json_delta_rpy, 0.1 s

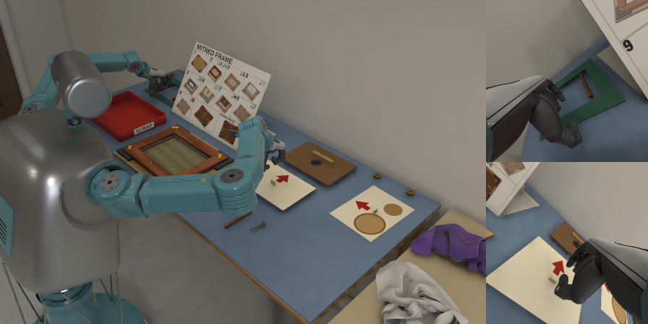R 634 -293 80, 0 1 -100, 100 0 0, 10, tips 18 29 106, 18 65 108, 6 43 74. L 726 458 30, 9 0 -100, -97 -21 -9, 29, tips 16 -17 107, 16 -77 108, 6 -43 75. Base. Camera -266 -1117 973, 56 59 -58, 73 -68 0

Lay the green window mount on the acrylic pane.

{"left": {"position": {"x": 0.1, "y": 0.2, "z": -9.6}, "grip": 0.15, "thumb": {"thumb_x": 0.6, "thumb_y": -4.8, "thumb_z": -0.5}, "index": {"index_x": 0.5, "index_y": 4.7, "index_z": 0.0}}}
